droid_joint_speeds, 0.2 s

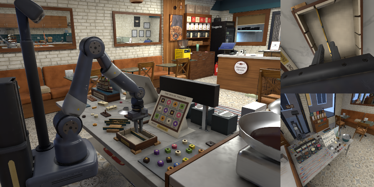R joints -7 28 104 0 47 84, 436 43 63, 1 0 -100, -98 -22 -1, 20. Torso joints 445. Base. Camera 19 -913 561, 40 88 -26, 91 -42 -3

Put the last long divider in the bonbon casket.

[-0.45, -0.12, -0.04, 0.00, 0.16, 0.02, 0.82, 0.000, 0.000, 0.000, 0.00]
